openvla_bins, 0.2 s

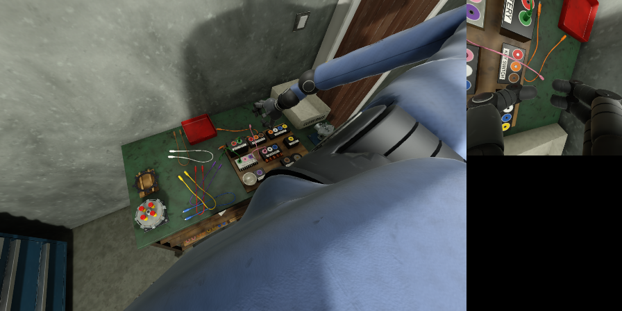R 147 -208 992, -36 13 92, -51 -85 -8, 23, tips 0 -23 158, 15 22 160, -15 22 160. Base. Head -39 58. Camera 1742, 0 -53 -85

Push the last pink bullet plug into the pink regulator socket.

123 116 141 122 135 85 38 128 128 128 128 128 128 128 128 128 128 128 128 128 128
